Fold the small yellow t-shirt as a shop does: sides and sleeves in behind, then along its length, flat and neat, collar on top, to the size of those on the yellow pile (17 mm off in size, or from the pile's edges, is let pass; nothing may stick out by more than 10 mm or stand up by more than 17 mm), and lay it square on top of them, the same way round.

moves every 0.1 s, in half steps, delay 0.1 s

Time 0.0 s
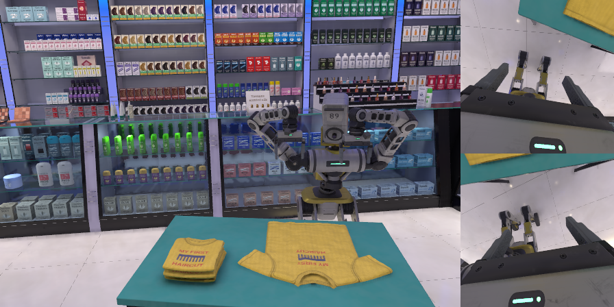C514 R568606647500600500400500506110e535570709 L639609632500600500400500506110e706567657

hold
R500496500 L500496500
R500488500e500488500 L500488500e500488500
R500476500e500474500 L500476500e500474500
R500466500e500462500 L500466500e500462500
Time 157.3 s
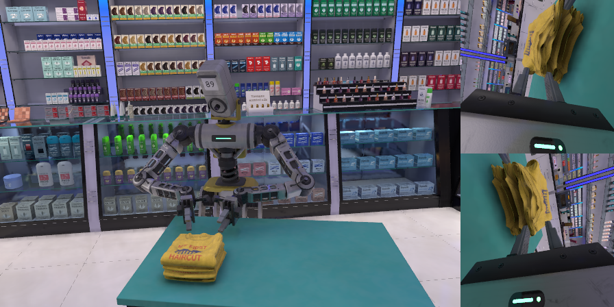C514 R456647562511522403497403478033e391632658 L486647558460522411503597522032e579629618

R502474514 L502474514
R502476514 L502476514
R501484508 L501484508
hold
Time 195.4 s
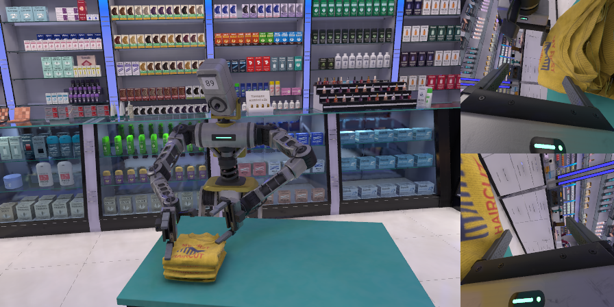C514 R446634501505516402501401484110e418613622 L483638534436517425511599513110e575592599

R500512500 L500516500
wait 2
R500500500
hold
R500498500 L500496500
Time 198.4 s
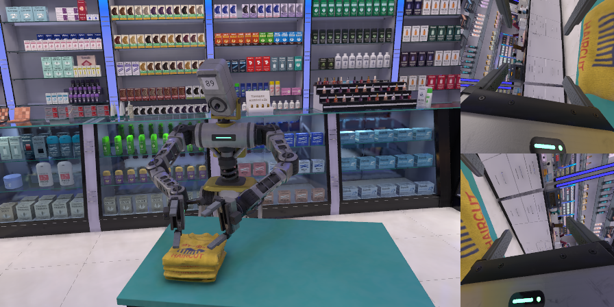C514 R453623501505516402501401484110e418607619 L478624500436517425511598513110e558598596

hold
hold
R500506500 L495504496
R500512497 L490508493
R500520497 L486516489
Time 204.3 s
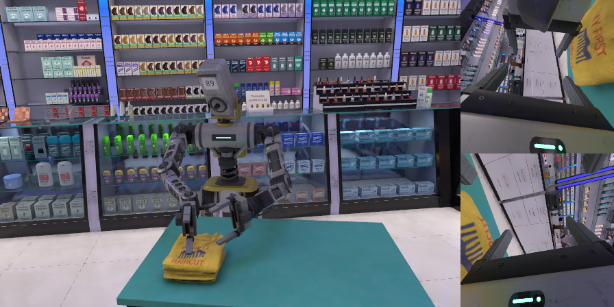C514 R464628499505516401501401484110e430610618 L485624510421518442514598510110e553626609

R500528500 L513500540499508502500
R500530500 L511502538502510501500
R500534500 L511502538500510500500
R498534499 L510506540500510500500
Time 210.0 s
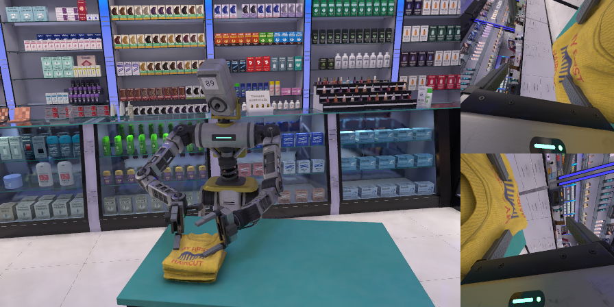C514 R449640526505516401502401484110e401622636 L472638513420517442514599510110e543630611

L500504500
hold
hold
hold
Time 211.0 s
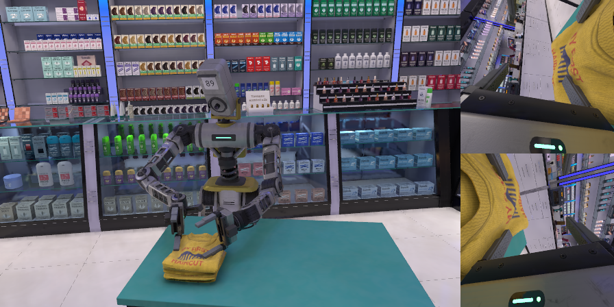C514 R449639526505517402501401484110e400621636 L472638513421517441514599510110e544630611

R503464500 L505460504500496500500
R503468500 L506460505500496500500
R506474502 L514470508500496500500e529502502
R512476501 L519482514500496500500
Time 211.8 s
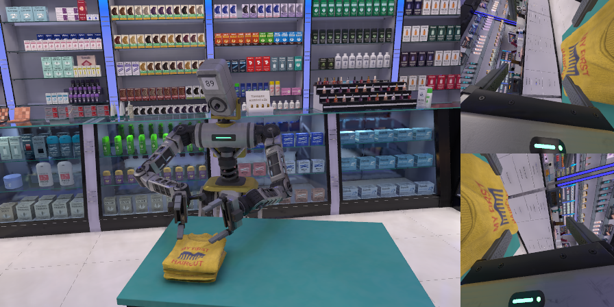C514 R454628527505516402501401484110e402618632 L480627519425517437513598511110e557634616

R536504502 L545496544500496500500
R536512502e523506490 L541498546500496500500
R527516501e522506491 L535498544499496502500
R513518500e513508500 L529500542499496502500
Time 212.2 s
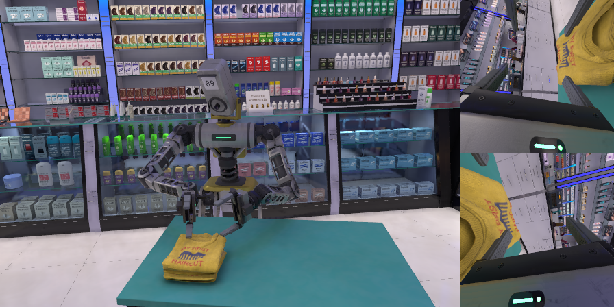C514 R461629527505517402501401484110e406619631 L488626528426518435513598512110e564638622

R504524501e508510503 L525502544500496500500
R500530500 L525504544500496500500
R500534500 L522506544500496500500
R500534500 L521508546500496500500
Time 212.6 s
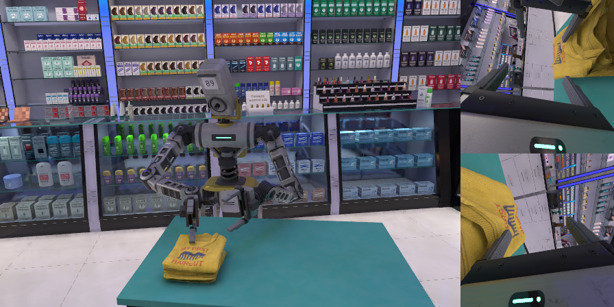C514 R463635527505516401501401484110e408622631 L495627538429517432512599512110e571644634

R500526500 L519510547500496500500e510520550
R500518500 L518510546500496500500e507520550
L513510540500496500500
L509508532
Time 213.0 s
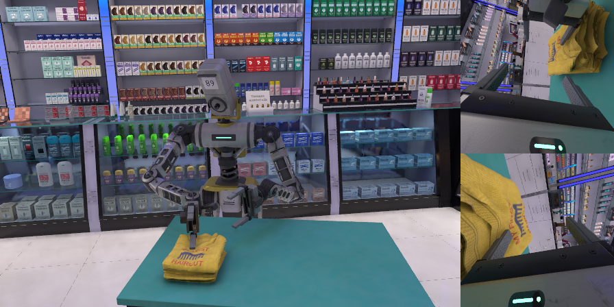C514 R463640527505516401501401484110e409623632 L499629548431517430512599512110e573647644

L504506521500498500500
R500502500 L503504512
hold
hold
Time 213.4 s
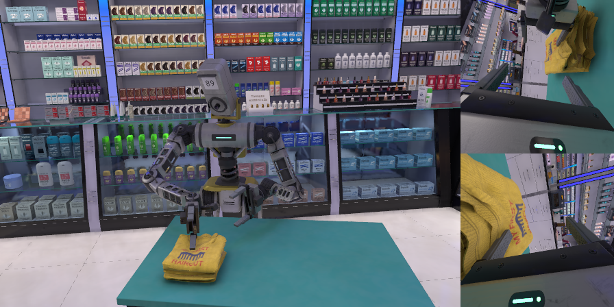C514 R463640527505516401501401484110e409623632 L500630552432517429512599512110e574648647

hold
R500494500
R500486500500498500500
R500472500
R499460502500496500500
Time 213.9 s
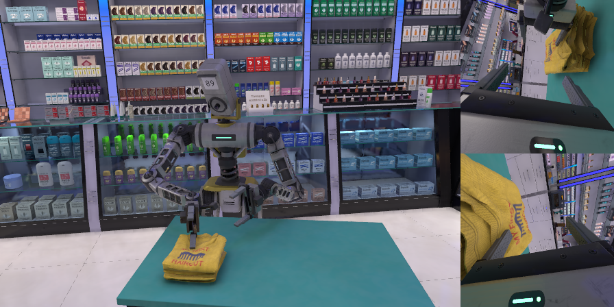C514 R463638527506517402502401484110e409623632 L500630552432517429512599512110e574648647

R499456504500494500500
R497460508500492500500
R494470515500492500500
R485482526500494500500
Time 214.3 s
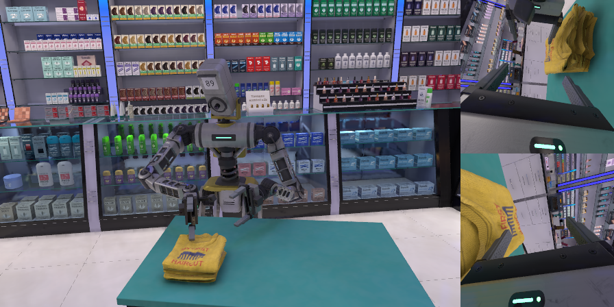C514 R463629529511517402502401484110e403618632 L500630552432517429512599512110e574648647

R475488539499494502500
R468492549500494500500
R466494555500492500500
R467496553500492500500e446488545
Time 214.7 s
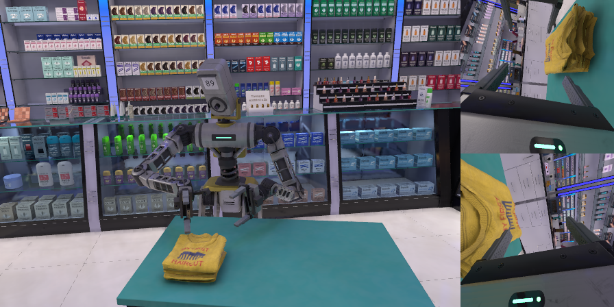C514 R458627536514517402503401484110e396617637 L500630552432517429512599512110e574648647

R470498550498492499500e453486542
R474502548500494500500
R475506546500494500500
R475506546500492500500
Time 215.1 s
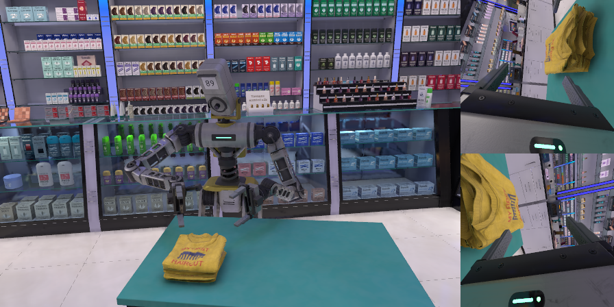C514 R451627549520517403504401484110e383614649 L500630552432517429512599512110e574648647

R473508545500492500500
R476510545500494500500
R480510540500494500500
R483508532
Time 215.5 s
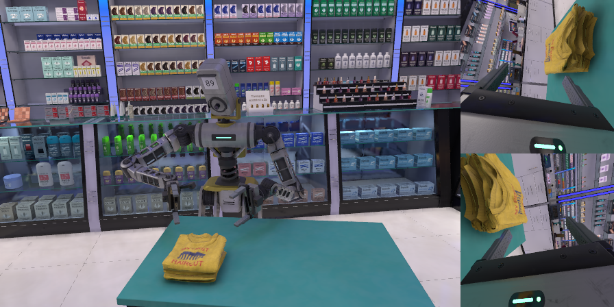C514 R446629558525517405505401484110e377612659 L500630552432517429512599512110e574648647

R487508523500496500500
R494506515
hold
hold
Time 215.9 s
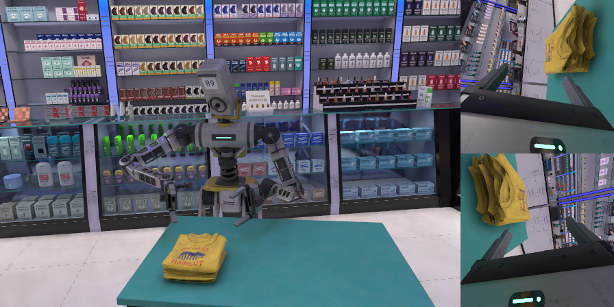C514 R444630563528517405505401484110e375612663 L500630552432517429512599512110e574648647

hold
R500500497 L500502500500502500460
R502500494 L500504497501502498460
R505498486500502500500 L499510494502504497460
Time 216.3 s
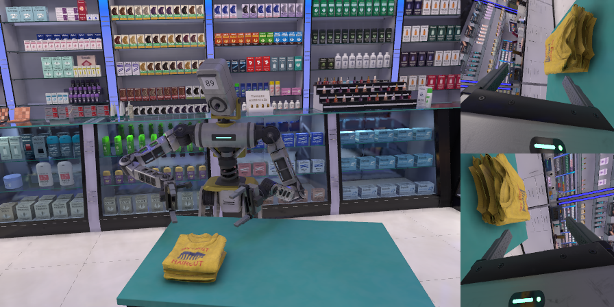C514 R443630563527517405505401484110e375612663 L500630552431517429512598512096e574648647

R506496482500504500500 L497514490504508495466
R510496477500506500500 L497518488504512495500
R512496471500506500500 L496520485505514494500
R513498470500506500500 L496522485503514492500
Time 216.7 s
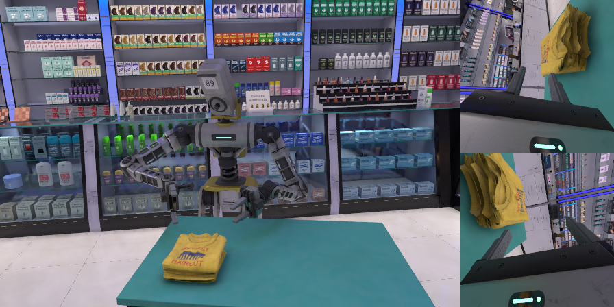C514 R445629558524516404505401484110e377613659 L499633550428521434516598514046e577645643

R513498470500506500500 L498520483503514492500
R512498471500506500500 L496522485506516492500
R510498470500506500500 L495522486506516492500
R510498470500506500500 L495522486503514492500
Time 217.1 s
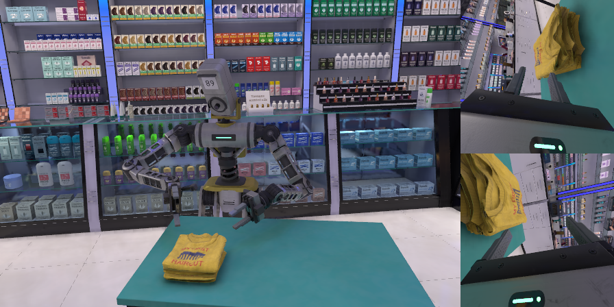C514 R448629552520516403504401484110e381615653 L498638547422528444524596515046e581640636

R513500470500506500500 L495520486503514492500
R513500470500508500500 L494522488506514492500
R510500470500508500500e523502470 L492522487506514492500
R510500470500506500500 L491522488505514494500
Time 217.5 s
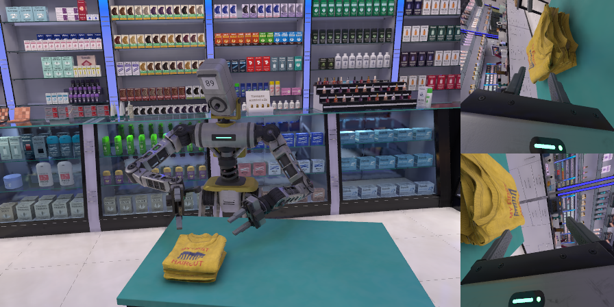C514 R450629545515516403503401484110e387617647 L497643544419534453531594516046e581637630

R512502471500506500500 L488520489503514492500
R512502471500506500500 L487520490504514491500
R510504470500506500500 L487520490506514492500
R510506470500506500500 L486520489505514494500
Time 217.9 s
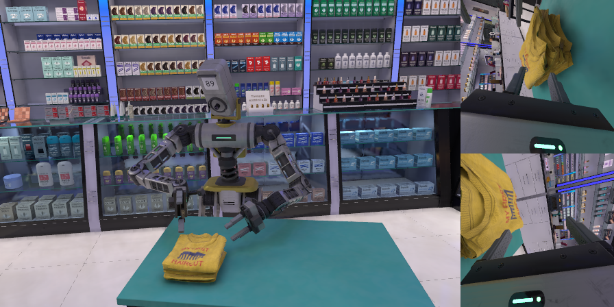C514 R453629539511516402503401484110e392618641 L495647541416540463538591515046e577635624

R510508470500506500500 L484520491503514492500
R509506474500506500500 L485518494503512492500
R507504480 L489514494504510495500
R505504486500502500500 L492510497502506497500
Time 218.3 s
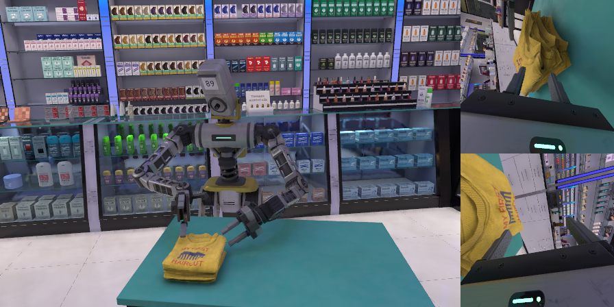C514 R455631532506516402502401484110e399619636 L491651539415546473544589513046e571632618

R502502491500502500500 L497506498501504498500
L498502499501502498500
hold
hold
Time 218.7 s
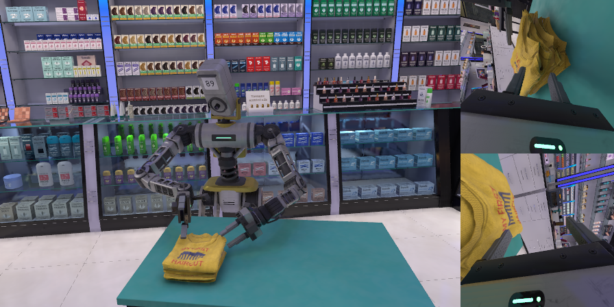C514 R455631531506516402502401484110e400619635 L491652539415547475545588513046e570632617

hold
L498500499
L495500496
L491500496
L489500494
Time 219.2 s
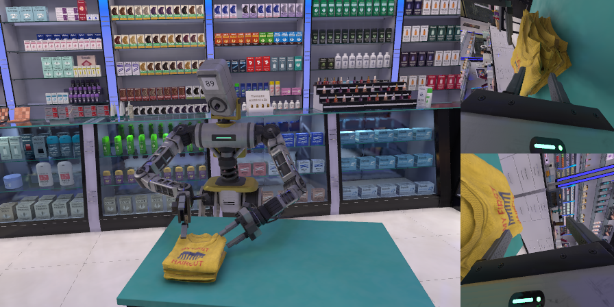C514 R455631531506516402502401484110e400619635 L490652539415547475545588513046e569632617

L490500493
L490498493
L491498496
L492498497
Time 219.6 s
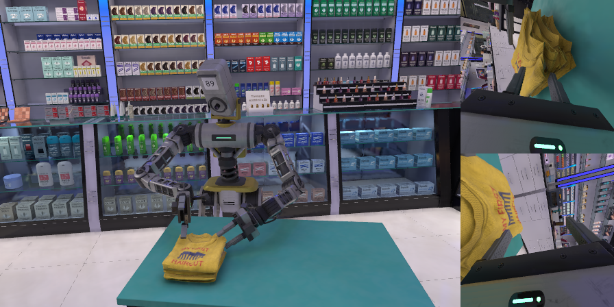C514 R455631531506516402502401484110e400619635 L488652537415547475545588513046e567631615

hold
hold
L500500500500500500491
hold
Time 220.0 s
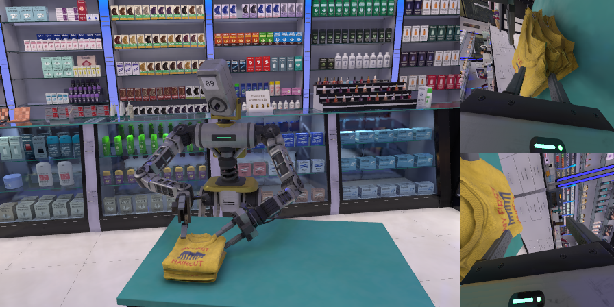C514 R455631531506516402502401484110e400619635 L487652537415547475545588513042e566631615

hold
hold
L500500500500500500495
hold
hold
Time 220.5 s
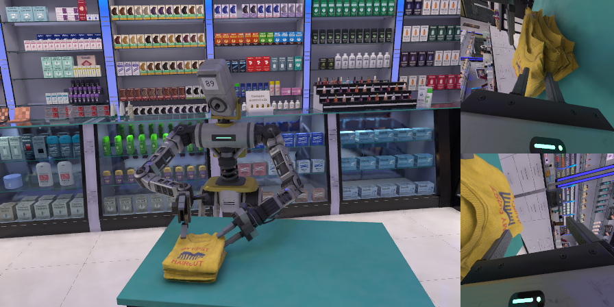C514 R455631531506516402502401484110e400619635 L487652537415547475545588513032e566631615

hold
L500500500500500500493
hold
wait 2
L500500500500500500495
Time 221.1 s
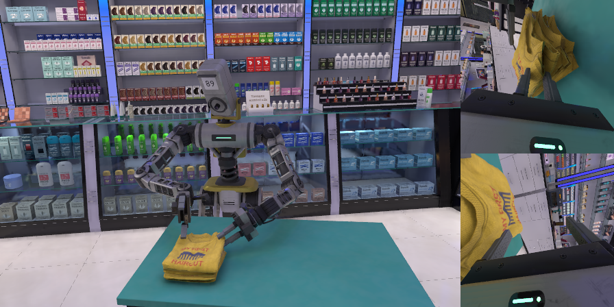C514 R455631531506516402502401484110e400619635 L487652537415547475545588513025e566631615

hold
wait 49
R500504500
R500506500 L500500500500500500492
R501512498
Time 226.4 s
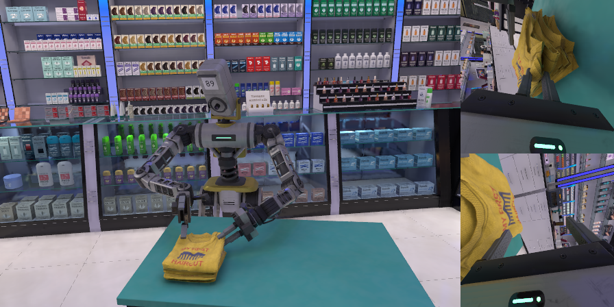C514 R455631531506516402502401484110e400620635 L487652537415547475545588513020e566631615

R501514498
R500516500
R500516500 L500500500500500500494
R500516500 L500500500500500500494
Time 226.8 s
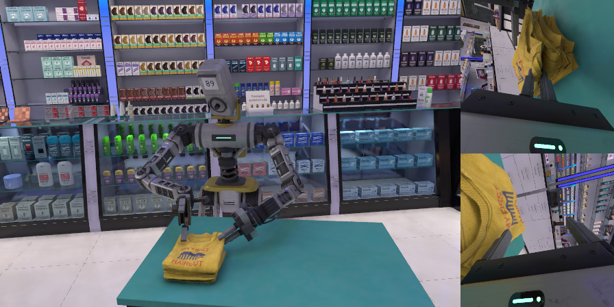C514 R455634531506516402502401484110e401621636 L487652537415547475545588513005e566631615

R500516500
R500516500
R500516500
R500512500
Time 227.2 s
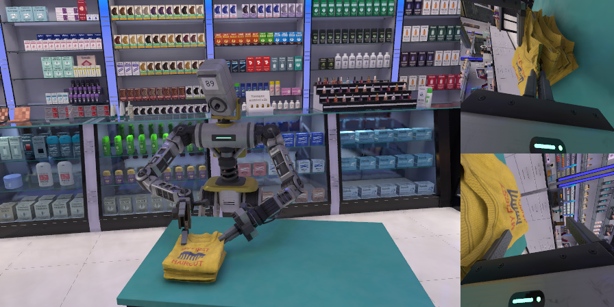C514 R455637531505516402502401484110e401623636 L487652537415547475545588513005e566631615

R500508500
hold
hold
hold
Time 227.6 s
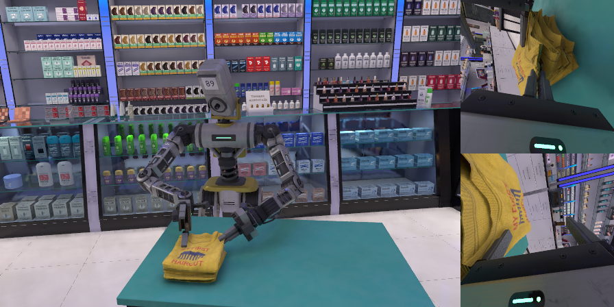C514 R455639531506516402502401484110e402623637 L487652537415547475545588513005e566631615

hold
R497500500 L500498500
R494500501 L497496500
R493500502 L494496501
R493500502 L493498502
R494500501 L495498504
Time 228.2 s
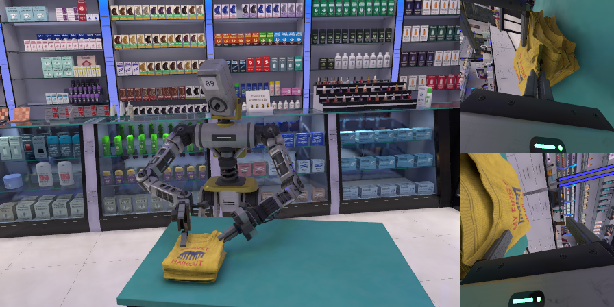C514 R454639531506516402502401484110e401623637 L486651537415547475545588513005e566631615

R494502501 L496500502
R493502502 L496502502
R492500501 L494502501
R493500500 L493502502
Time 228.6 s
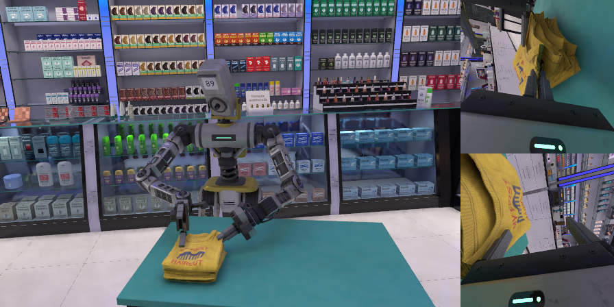C514 R453639532506516402502401484110e400623638 L485651538415547475545588513005e566631615

R494500501 L496504502
R493500502 L495504504
L496504502
R497500500
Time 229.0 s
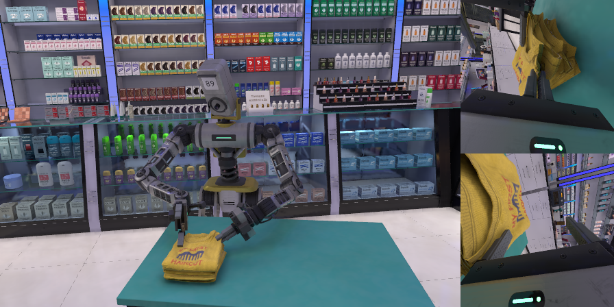C514 R451639532505516402502401484110e399623639 L484652538415547475545588513005e565631615

hold
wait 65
L499502502500500500509
L499504502
L500504500
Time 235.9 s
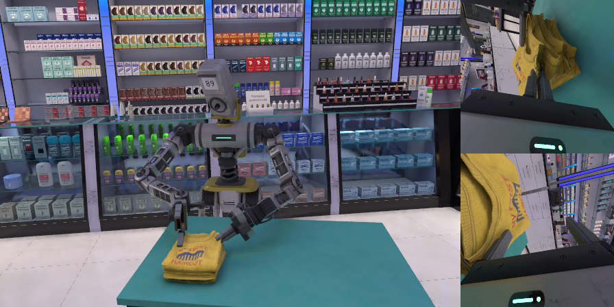C514 R451639532506516402502401484110e399623639 L484652538415547475545588513013e565631615

L500504500500500500506
hold
hold
hold
